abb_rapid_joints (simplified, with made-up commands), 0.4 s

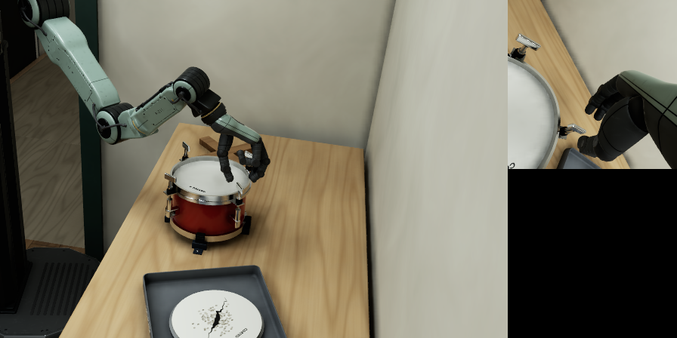R joints 46 48 85 21 -95 -50, 633 -469 1028, 7 -30 -95, 99 12 3, 40, tips 20 27 148, 31 86 150, 8 86 150, -14 48 79. Torso joints 571. Base. Camera 464 -1890 1848, 12 86 -49, 99 -9 9
MoveAbsJ [46.1,47.9,85.4,20.8,-95.3,-49.5], v10, fine, tool0;
g_MoveTo 39.8;
Set_thumb [19.7,26.8,148.4];
Set_index [30.9,85.6,149.9];
Set_middle [8.2,85.9,149.9];
Set_ring [-13.6,48.3,79.3];
Set_torso [571.5];
Set_base [0.0,0.0,0.0];

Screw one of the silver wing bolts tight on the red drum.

MoveAbsJ [46.1,48.0,85.3,20.8,-95.3,-49.5], v150, fine, tool0;
g_MoveTo 40.3;
Set_thumb [19.8,26.8,148.4];
Set_index [31.0,85.3,149.8];
Set_middle [8.3,85.7,149.9];
Set_torso [617.7];
Set_base [-0.1,0.0,0.0];
